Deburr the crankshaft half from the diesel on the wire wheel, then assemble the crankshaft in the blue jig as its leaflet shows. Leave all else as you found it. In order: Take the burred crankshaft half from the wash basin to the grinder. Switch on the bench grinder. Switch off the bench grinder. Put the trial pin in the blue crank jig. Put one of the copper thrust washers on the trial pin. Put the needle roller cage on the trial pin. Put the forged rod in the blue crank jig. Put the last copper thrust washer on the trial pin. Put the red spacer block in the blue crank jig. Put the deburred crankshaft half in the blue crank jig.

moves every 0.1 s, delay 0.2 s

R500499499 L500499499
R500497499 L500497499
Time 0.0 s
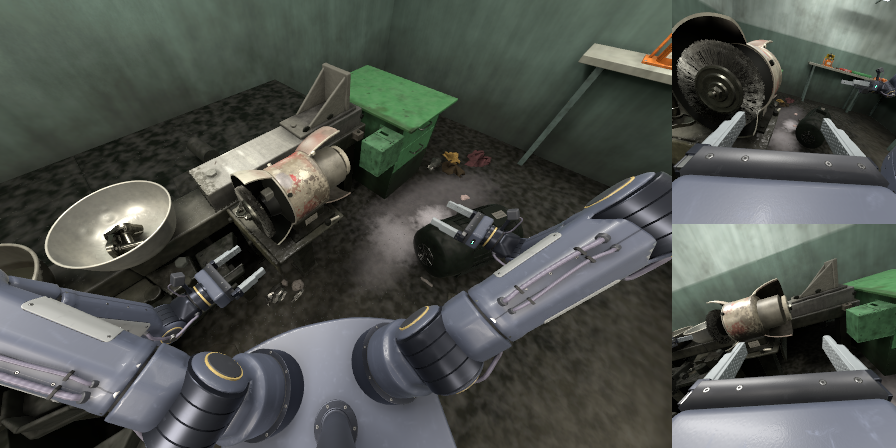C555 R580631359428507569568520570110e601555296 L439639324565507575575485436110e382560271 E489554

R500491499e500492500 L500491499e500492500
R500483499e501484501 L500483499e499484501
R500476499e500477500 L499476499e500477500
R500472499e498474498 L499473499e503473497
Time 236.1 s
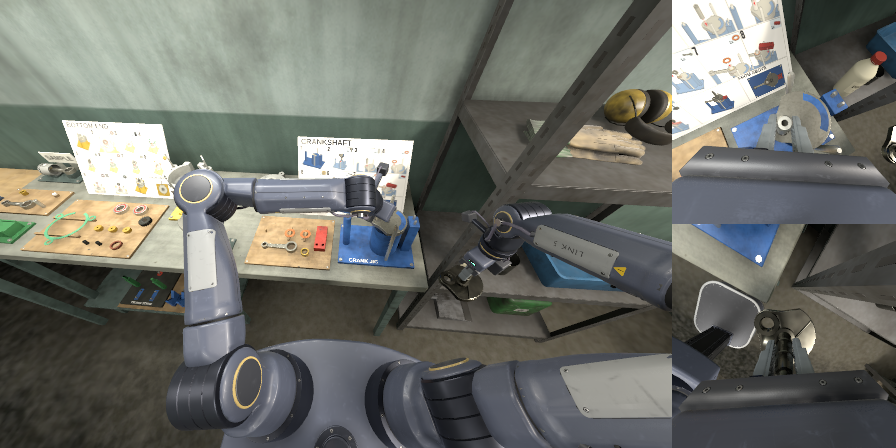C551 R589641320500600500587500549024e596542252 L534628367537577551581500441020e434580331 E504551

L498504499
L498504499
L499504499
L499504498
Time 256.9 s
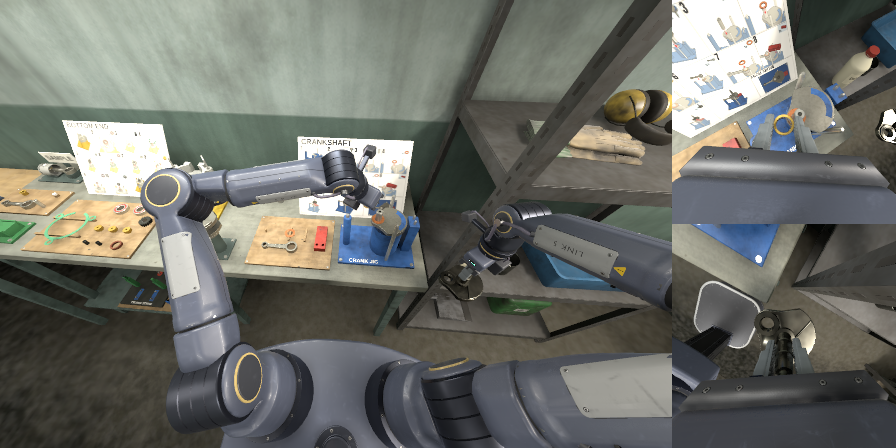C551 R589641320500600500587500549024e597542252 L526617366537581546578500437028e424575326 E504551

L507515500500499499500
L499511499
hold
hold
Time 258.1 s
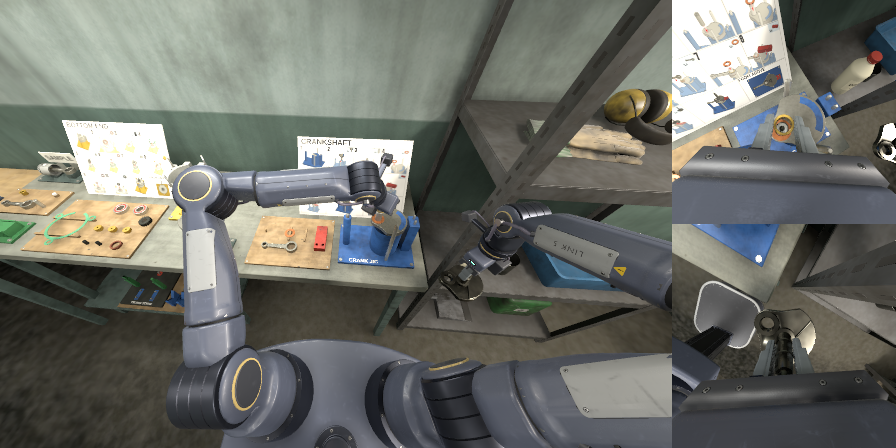C551 R589641320500600500587500549024e596542252 L535623367536580547580500440028e436576330 E504551

hold
hold
L498500498
L497502498
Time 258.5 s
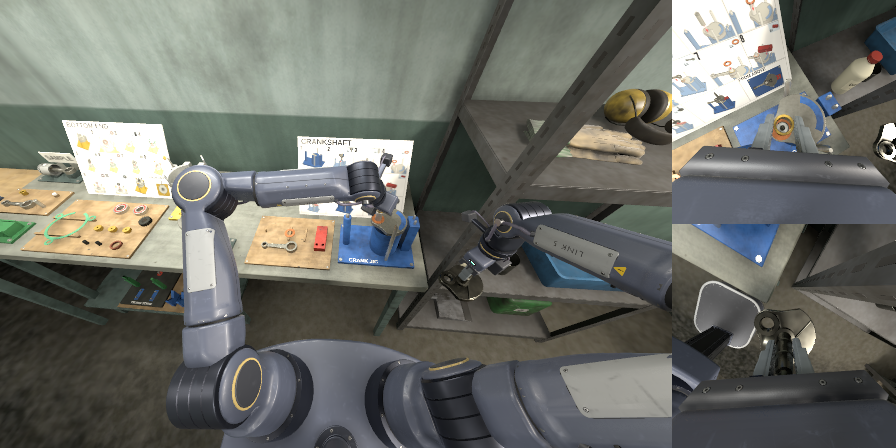C551 R589641320500600500587500549024e596542252 L534623367536580547580500440028e435576329 E504551

L496503498
L497504499
L498505499
L499505499
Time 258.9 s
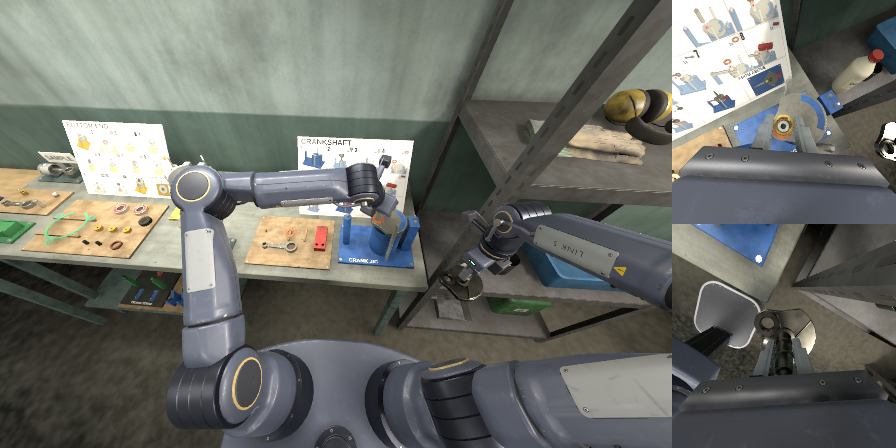C551 R589641320500600500587500549024e596542252 L534624367536580547580500440028e435576329 E504551

L499505499
L499505499
L499505498
L499505498
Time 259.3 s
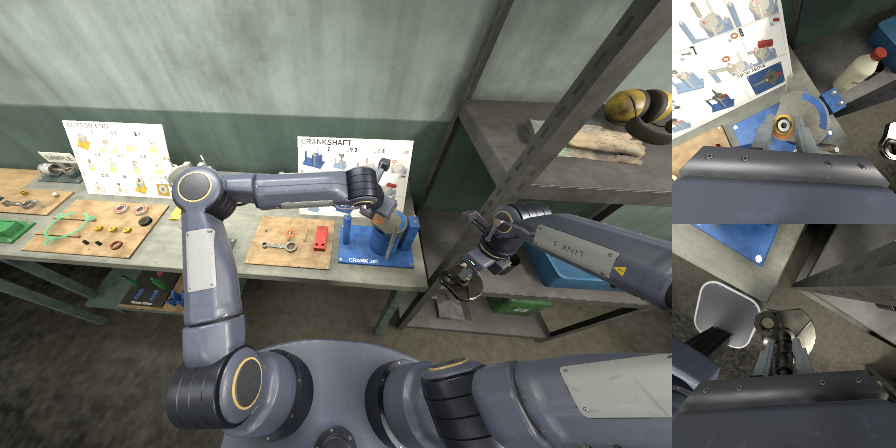C551 R589641320500600500587500549024e596542252 L534627367536580547580500440028e435577330 E504551

L498505499
L498505499
L498505499
L499505499
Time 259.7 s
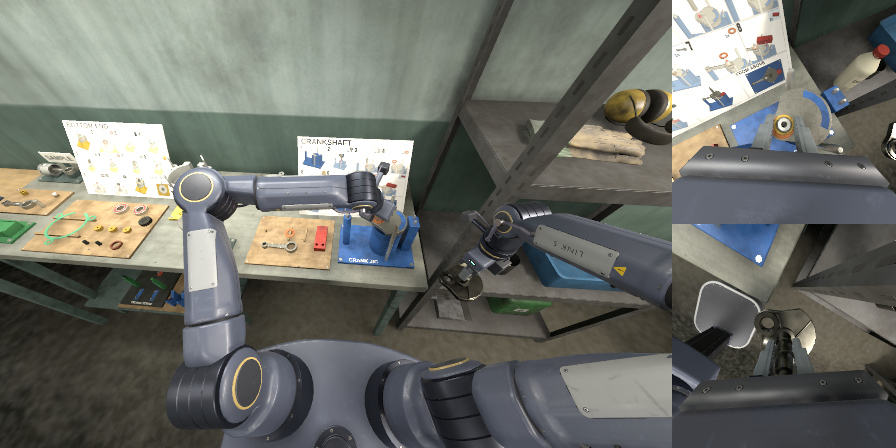C551 R589641320500600500587500549024e596542252 L534629367536580547580500440028e435578330 E504551

L499505499
L499505499
L499505499
L499505499
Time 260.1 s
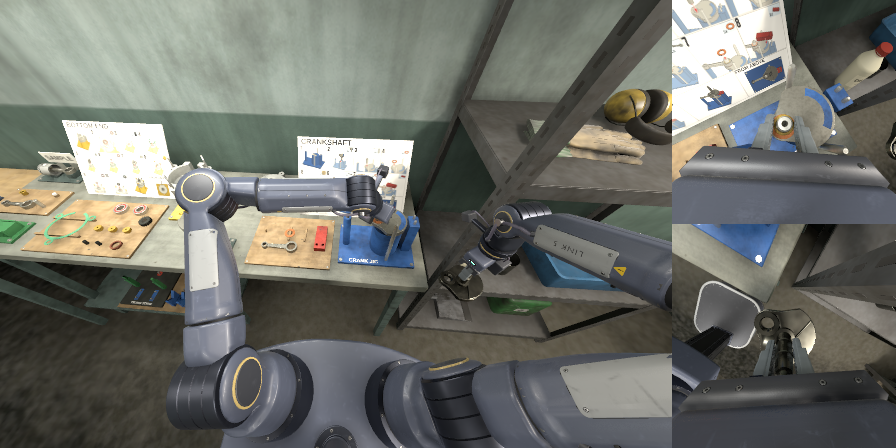C551 R589641320500600500587500549024e596542252 L534632367536580547580500440028e435579331 E504551

L499504499
hold
hold
L498501499500500501514
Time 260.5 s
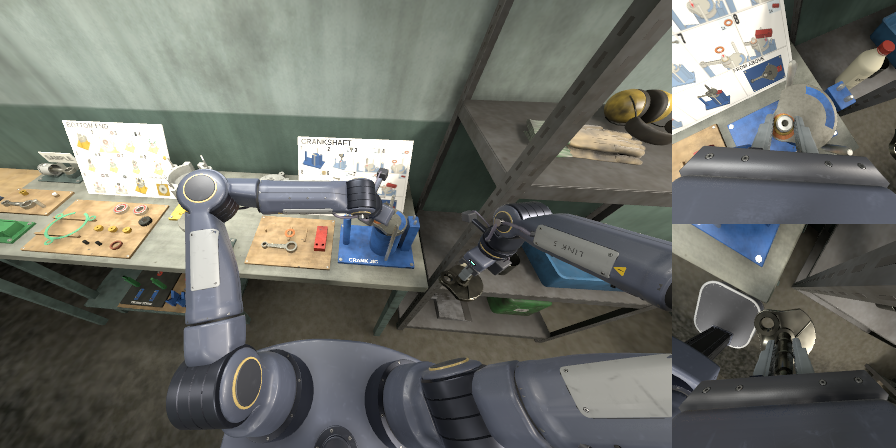C551 R589641320500600500587500549024e596542252 L534633367536580548580500440028e435580331 E504551

L498499498
L495490495e497498499
L491479491500501500530
L483473489500504500500
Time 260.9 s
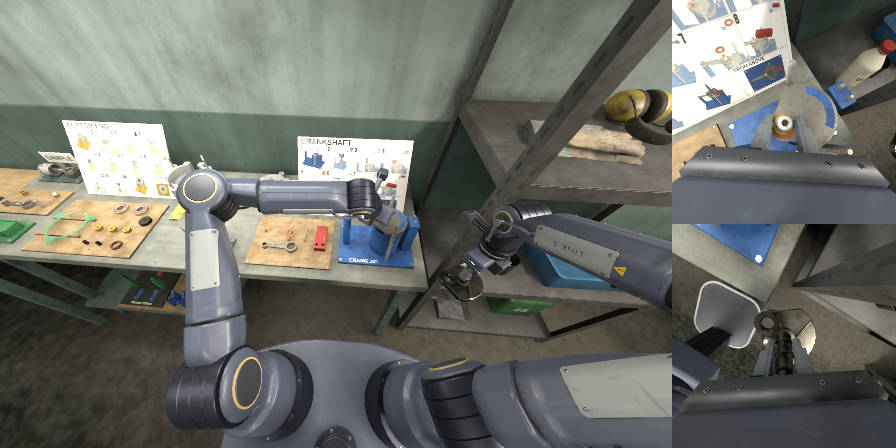C551 R589641320500600500587500549024e596542252 L533633366535581548580500440038e435580331 E504551

L476477489499508502500
L469487491499513503500
L465497494498516503500e462510490
L463502496498518503500e461517491
